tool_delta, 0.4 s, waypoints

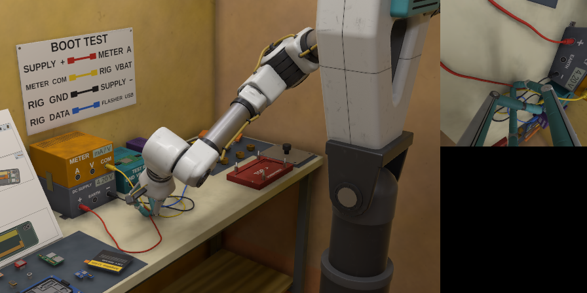R -171 634 1189, -21 80 56, -29 -59 75, 31, tips 0 53 154, 6 2 199, -6 2 199. Base. Camera 646, 0 36 93, 100 -1 0

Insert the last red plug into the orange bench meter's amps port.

R500511486500500500514t500499499i478495491m524498491 B500500500
